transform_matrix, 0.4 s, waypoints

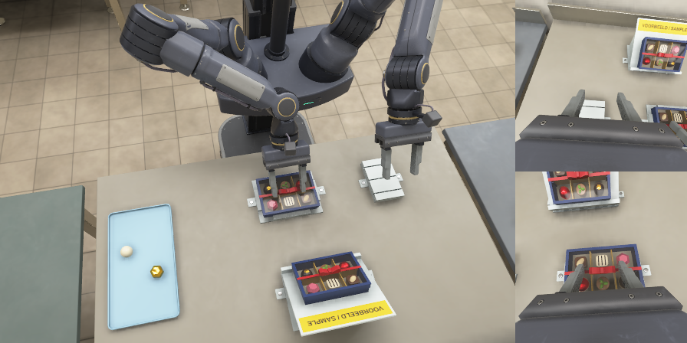R 509 -112 50, 64 -1 -77, -3 -100 0, 64. L 560 136 147, 67 -3 -74, -4 -100 1, 60. Camera 827 -290 851, -43 12 -89, 23 97 3
right matrix: 0.769 -0.027 0.639 0.509 -0.024 -1.000 -0.013 -0.112 0.639 -0.005 -0.769 0.050; gripper: 0.064
left matrix: 0.743 -0.041 0.668 0.560 -0.027 -0.999 -0.031 0.136 0.668 0.005 -0.744 0.147; gripper: 0.060

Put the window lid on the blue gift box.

right matrix: 0.770 -0.030 0.637 0.500 -0.028 -1.000 -0.013 -0.118 0.637 -0.008 -0.771 0.092; gripper: 0.085
left matrix: 0.743 -0.041 0.668 0.560 -0.027 -0.999 -0.031 0.136 0.669 0.005 -0.743 0.147
